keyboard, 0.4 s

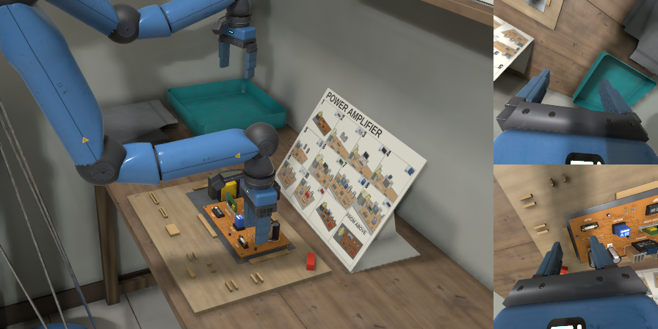R 54 785 1091, 0 100 0, -37 0 93, 54. L -3 594 1589, 0 100 0, -68 0 73, 94. Base. Camera 870, 2 49 87, 100 -4 0

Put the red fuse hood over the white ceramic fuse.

R> d59 f4 s11 e15
